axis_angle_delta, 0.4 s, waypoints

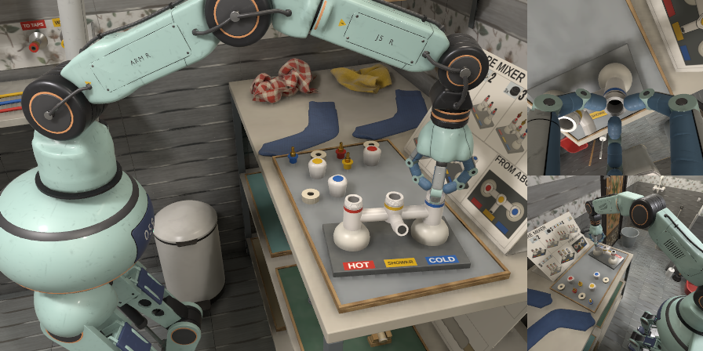R 646 -89 123, 0 0 -100, 63 -78 0, 24, tips 0 -20 132, 18 10 133, -18 10 132. Base. Camera 366 -806 645, -4 84 -54, 100 1 -6

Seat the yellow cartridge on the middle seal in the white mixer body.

position: -0.5 1.0 1.1; rotation: 0.19 -0.09 0.98 2.0; gripper: 1.8; thumb: 0.0 0.3 -0.1; index: -0.3 -0.1 -0.2; middle: 0.3 -0.1 -0.1
